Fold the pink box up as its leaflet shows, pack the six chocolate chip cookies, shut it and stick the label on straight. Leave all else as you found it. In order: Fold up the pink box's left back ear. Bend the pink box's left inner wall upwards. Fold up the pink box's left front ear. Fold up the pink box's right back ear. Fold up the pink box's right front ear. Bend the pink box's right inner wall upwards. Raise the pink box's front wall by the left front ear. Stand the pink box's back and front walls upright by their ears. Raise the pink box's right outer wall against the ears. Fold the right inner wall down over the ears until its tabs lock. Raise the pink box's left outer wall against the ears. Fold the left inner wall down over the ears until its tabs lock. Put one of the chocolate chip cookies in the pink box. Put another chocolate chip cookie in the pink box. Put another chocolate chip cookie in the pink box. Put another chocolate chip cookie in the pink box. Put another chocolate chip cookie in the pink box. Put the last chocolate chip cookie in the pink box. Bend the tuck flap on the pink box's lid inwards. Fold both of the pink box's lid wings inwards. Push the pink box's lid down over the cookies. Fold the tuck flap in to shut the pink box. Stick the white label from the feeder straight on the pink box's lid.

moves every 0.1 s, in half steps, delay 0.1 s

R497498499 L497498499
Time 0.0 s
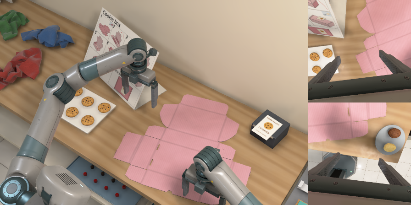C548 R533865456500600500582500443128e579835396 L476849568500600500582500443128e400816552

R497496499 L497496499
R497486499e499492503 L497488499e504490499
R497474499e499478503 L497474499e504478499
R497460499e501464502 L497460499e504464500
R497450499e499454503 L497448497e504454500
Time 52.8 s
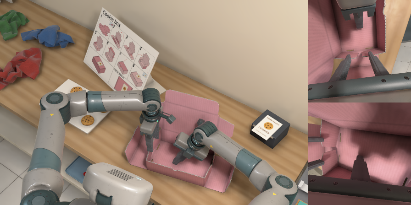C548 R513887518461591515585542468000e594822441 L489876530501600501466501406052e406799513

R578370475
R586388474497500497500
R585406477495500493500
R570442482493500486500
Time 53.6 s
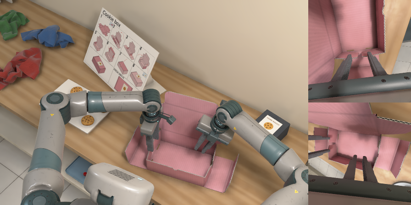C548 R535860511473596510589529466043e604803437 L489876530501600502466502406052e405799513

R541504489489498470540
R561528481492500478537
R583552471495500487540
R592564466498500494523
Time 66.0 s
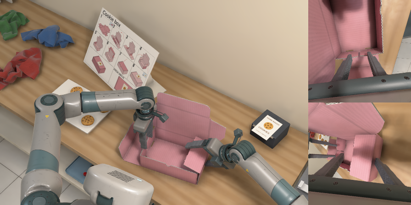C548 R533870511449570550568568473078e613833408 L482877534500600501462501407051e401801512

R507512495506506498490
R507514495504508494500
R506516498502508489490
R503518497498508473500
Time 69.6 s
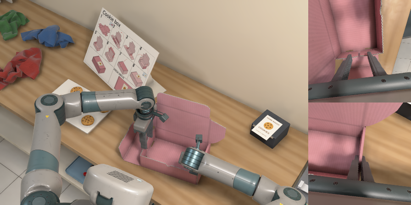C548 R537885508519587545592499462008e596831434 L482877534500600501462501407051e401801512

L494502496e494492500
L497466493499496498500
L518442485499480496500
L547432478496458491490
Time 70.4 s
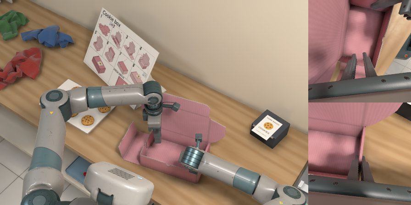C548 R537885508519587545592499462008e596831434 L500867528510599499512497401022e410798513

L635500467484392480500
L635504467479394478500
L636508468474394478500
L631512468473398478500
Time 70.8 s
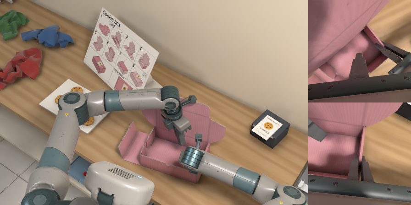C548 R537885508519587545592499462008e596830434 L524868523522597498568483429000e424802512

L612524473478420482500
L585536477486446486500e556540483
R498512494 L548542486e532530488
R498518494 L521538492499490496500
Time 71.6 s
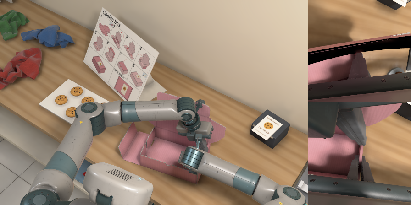C548 R537885508520587546592499462009e596831434 L541874519533594499587469462000e435809509

R499546496 L498558501
R499546496 L498560501
hold
R498546494496498501504
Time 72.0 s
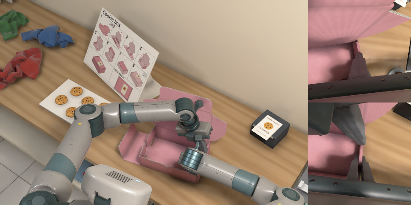C548 R537886508520586546592499462010e596831434 L541874519534594498587468463000e435810509

hold
hold
hold
hold
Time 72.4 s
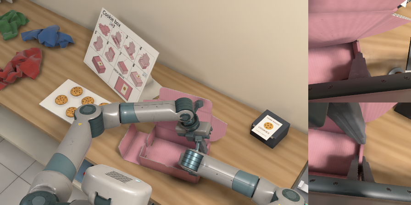C548 R537887508520586547592499462009e596832433 L541875519534594498587468463000e435811509

R499534496
hold
hold
R499518496e495512498 L496516500
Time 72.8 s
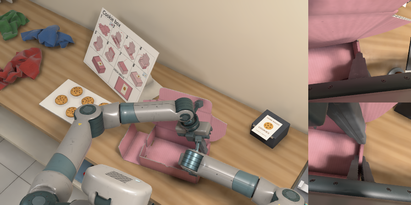C548 R537887508520586547592499462009e596832433 L541875519534594498587468463000e435811509

R499504498496500500514 L487478500502500506500
R499494498496500501509 L452458509503500514500
R499476498496500501511 L408444517505500519514e453446518
R494434489489500504500 L365448523506500528511e439442519
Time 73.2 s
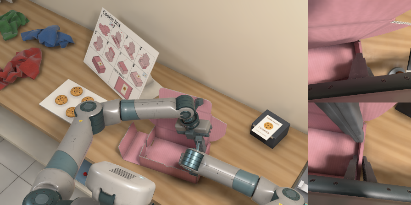C548 R538887509520587545592499462026e596832434 L535871521528596499589474463010e431806511

R487410483478498510500 L343466525506500532517e429450516
R479408491469496520500 L343486531503500526500e417466512
R469426503466496530500 L352496538503500518537
R453460518469494544500 L359504540
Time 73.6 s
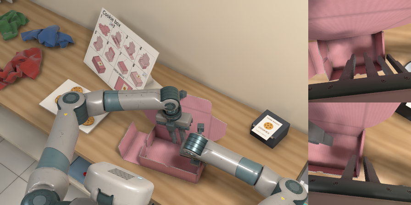C548 R535873507510594531593502463026e596823438 L509866526513599502592488463056e416799513

R437492530475492554497 L365504540500500504535
R429528537483490562500 L367504539
R429552544488492564486 L371508538499500503540e394500486
R438572540493494556500 L378522539493502505500e408506483
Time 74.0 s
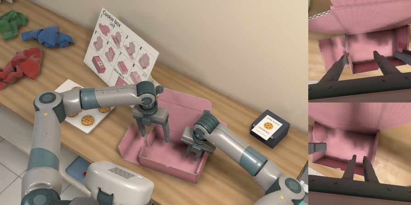C548 R525873512481596519591524466009e595824439 L489867532512599502592490463106e400799512

R448584532496496542493 L392536536489502506507e432512485
R463590520500498523500 L426534525
R476588509
R489572500
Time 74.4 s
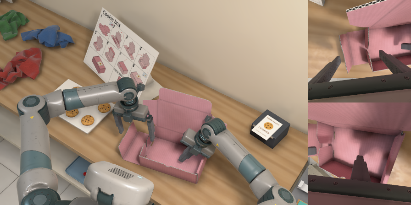C548 R516889518459590515583544467000e589838436 L471872539510599497592490462128e386800509

R498556494
R500536496 L501498497
hold
hold
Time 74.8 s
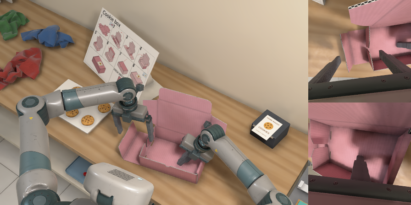C548 R516893518458589517583546468000e589840435 L471872538509600497592490462128e386800509

hold
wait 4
L503498501
hold
hold
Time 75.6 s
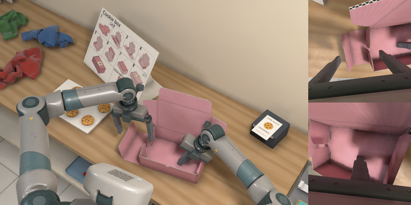C548 R516893518457589517583546468000e589840435 L471872538509600497592490462128e386800510

hold
L511544500497500499500
L521586499497502497500
L528612494
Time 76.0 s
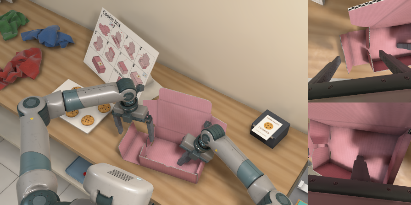C548 R516893518457589517583546468000e589840435 L473878538510599496592489462128e388804510

L526600495
L519570493e523534498
L513546495
L513522495
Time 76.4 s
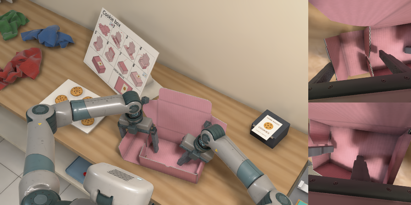C548 R516893518457589517583546468000e589840435 L477892537510599495592489462128e392811509

L519510493
L521508492
L522506490
L517494494
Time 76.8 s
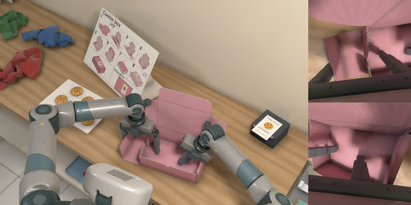C548 R516893518458589517583545468000e589840435 L478892537508600497592491462128e395811509

L515480494
L518462491497502493500
L524446489496502491500
L533438486496502484500
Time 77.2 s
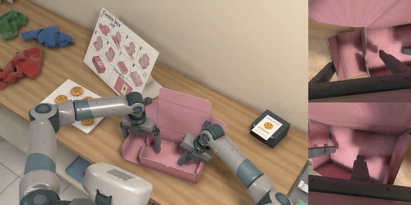C548 R516893518458589516583545468000e589840435 L479889536509600496592491462128e394810510

L544434481496500478500
L557438476498498467500
L566446471500498455500e453508488
L564452472499494441500e427528476
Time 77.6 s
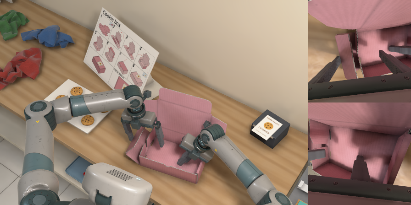C548 R516893518458589517583545468000e589840435 L484876534522598497590479463128e390806509

L559458474494494427500e405548463
L545470479488492423500e394564452
L530486482487492426500
L508508488490492440500
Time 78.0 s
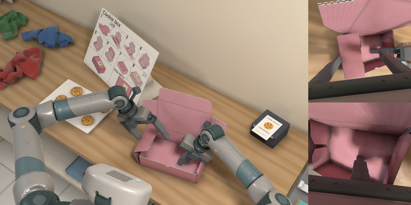C548 R516893518458589517583545468000e588840435 L490866532551586498581452466128e379809506

L491530493494492455482
L483544494495492470500
L486544490496494478470
L487550488497494486500
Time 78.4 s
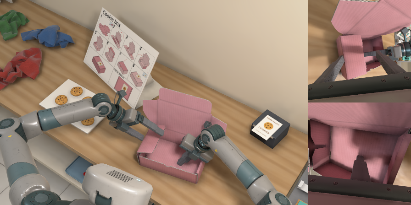C548 R516893518457589517583546468000e588840435 L488868531569572501569434471079e364818497

L490522497502494489491
L491508499506494493500
L493508498508494499490
L493514498516492513500
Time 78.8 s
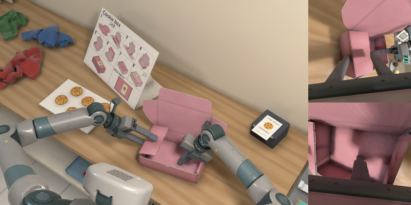C548 R516893518458589517583546468000e589840435 L485872531572569506567432471060e359820494

L495520498522492530489
L497524497533492548500
L501526497540494560493
L500530500544494565500
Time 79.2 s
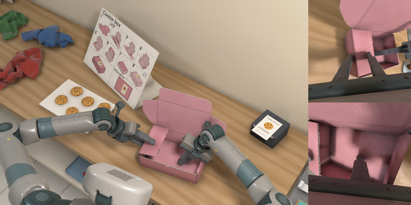C548 R516893518458589517583545468000e589840435 L484876530554581521582455464042e365818498

L496532501542494566496e615492551
L491536505538494556500e605498540
L489540504534496545490e587506527
L487538505521498528492
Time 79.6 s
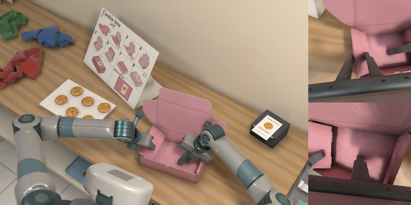C548 R516893518457589517583546468000e588840435 L483881530524587542592493461028e382818505

L487530505511498513492
L488520507
L488514507501498502484
hold
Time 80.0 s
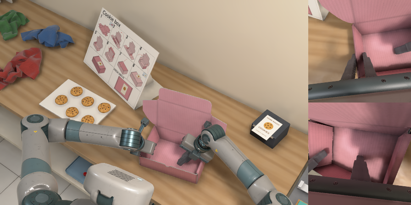C548 R515893518457589517583546468000e588840435 L482884531520586547592500462016e385819505

hold
hold
hold
R501484508 L498508501499500503496
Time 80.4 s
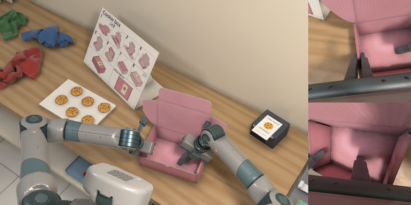C548 R515893518457589517583546468000e588840435 L482884531520586547592500462010e384819505

R498438524e489468532
R490396542499500496500e481446552
R472380551502500493500
R438404557501502487500
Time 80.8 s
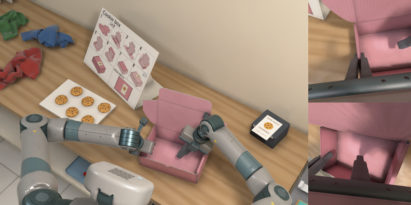C548 R514880524459590516584544467000e586833442 L482885531520586547592500462009e384819505

R403436566504504482500
R379460575504504477500
R375472577505504474500
R397496562506504481500
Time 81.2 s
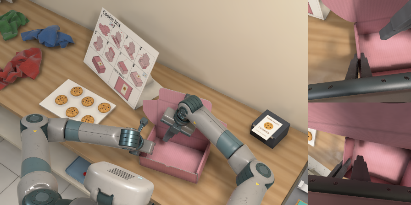C548 R499871535469593517587535466000e573825454 L482885531519586547592500462008e384819505

R426522541504502488500 L500508500
R465538520 L500514500
R488536507 L502520499
R500532500 L500526500
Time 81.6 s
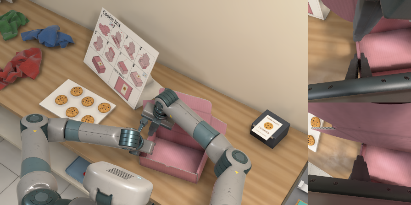C548 R486874542476595519589529466000e556820463 L482885531519586547592500462008e385819505

R502538499e493528492 L502532499
R502546499 L500538500
R502554499 L500544500
R502558499 L499544498
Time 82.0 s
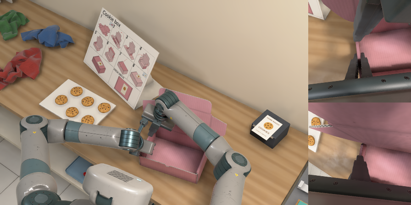C548 R487875542475595520589531466000e555822463 L482886531519586548592500462010e385820505

R500558500 L500542500
hold
hold
hold
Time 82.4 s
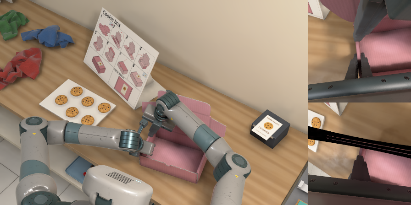C548 R486875542474594521589532466000e555823463 L482886531520585548592500462010e384821504

hold
R504518499 L500524500
R511482494 L500510500497500503508
R535462474498502494500 L500500500
R567446451 L503478501496500501509
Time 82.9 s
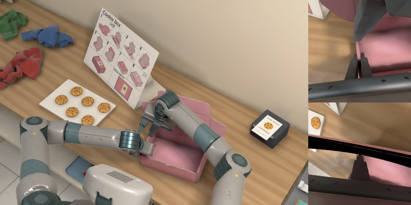C548 R487874542475595519589530466000e557821463 L481888531519586547592501462017e385822504

R598448420500500496500e603494457 L500438489493500503500e505456513
R618462405499500496500 L497416482486500507500
R629478400496500495500 L493402494480500510500
R633486403494500496500 L483404513474500512503
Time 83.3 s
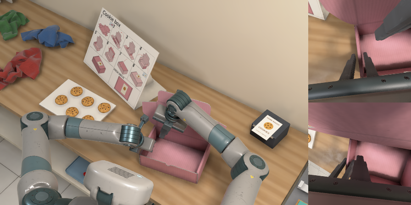C548 R503866530478595520589528465000e577820454 L481878531517589542592501462027e386813507

R633488403494500496500 L455422545474500510500
R629486400494500496500 L420444573474500510517
R628482397e604496408 L388468583476500509500e435458486
R622476392496498495500 L373484577478500508518
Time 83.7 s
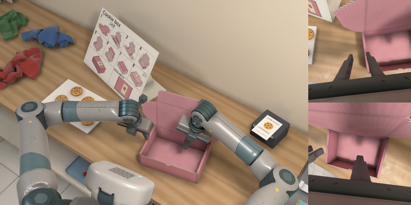C548 R526864514480596518590525464000e597819439 L473866539511595528592501461047e379803507

R615472386494498496500 L382494561482500509500
R609468380494500496500 L406498546486498507511
R600464373494500496500 L444500527
R590462375496500495500
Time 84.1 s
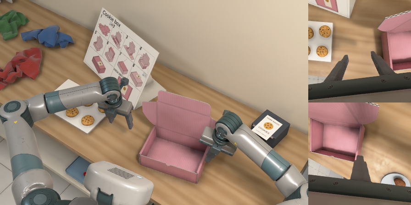C548 R545859495483597516591522464000e613816420 L453865550507598517592500462076e370800504

R560472409
R530486450
hold
hold
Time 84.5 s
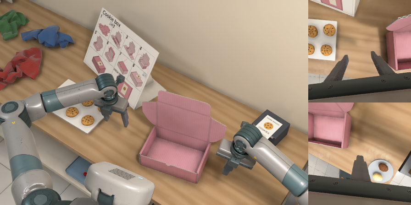C548 R555855481485598516591520464000e620813410 L452864550506598517592501462076e370800504

hold
hold
hold
R500498496 L500496496
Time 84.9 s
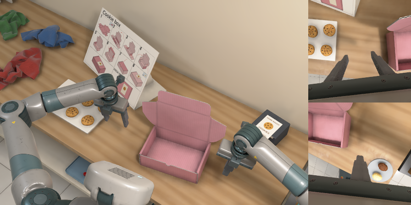C548 R555855481485598515591520464000e620813410 L452865551506598517592501462076e370800504

R500496494 L498496494
R500496494
hold
hold
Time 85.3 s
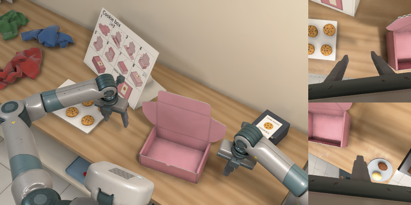C548 R555855480485598515591520464000e620813410 L452864550506598517592501462076e370800504

R499498496
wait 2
R501498497 L500498496
B500502499
R504498499 L502498495 B500504498
R506500500500498500500 L502498495 B499506497
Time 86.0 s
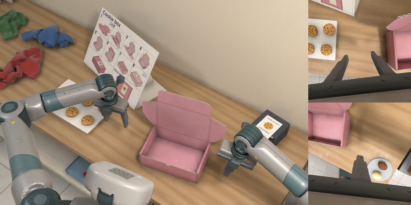C548 R555855480485598515591520464000e620813410 L452864550506598517592501462076e370800504

R507498502 L502500495500498500500 B499507496
R509498501 L505498492 B499508495
R511498500500498500500 L507498491500498500500 B499510494
R515500501500496500500 L509498490500498500500 B499512494
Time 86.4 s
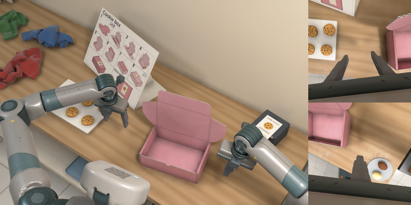C548 R555854480485598515591520463000e617813407 L452864550506598517592501462076e369800507

R516500503 L509498490500496500500 B499513493
R516498503500496500500 L507500489 B498514492
R518498504500496500500 L508500488500496500500 B498515492
R522498500 L510498488500496500500 B498516491
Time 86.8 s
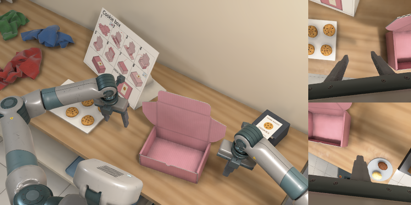C548 R555855480484598514591520464000e613812404 L452865550506598517592501461076e367801510

R520498503500496500500 L510498488 B499516491
R522498502500496500500 L511498489500496500500 B498517491
R523498504500496500500 L510498488500496500500 B498517491
R522498502499496498500 L512498487500494500500 B498517490
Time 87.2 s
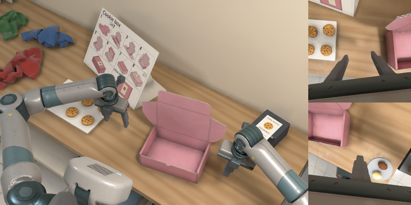C548 R555855480484598514591520464000e608812400 L452865550506598517592501461076e366801515

R520498503501496497500 L511498485 B498517490
R522498502502496499500 L514498486500496500500 B498518491
R523498504500496500500 L512500487500496500500 B498517491
R520498503500496500500 L510498488499496498500 B499516491
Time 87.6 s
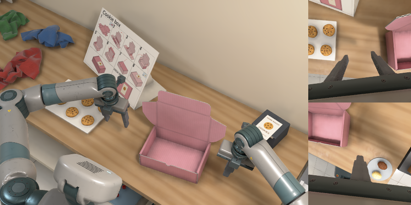C548 R555855480485598515591520463000e602811397 L452864550506598517592501461076e365801520

R518498504500496500500 L508498488500496500500 B499515491
R520500501500496500500 L508498488500496500500 B499515492
R518498502500496500500 L508498488500496500500e510496503 B498514493
R515498501 L507498489 B498512494
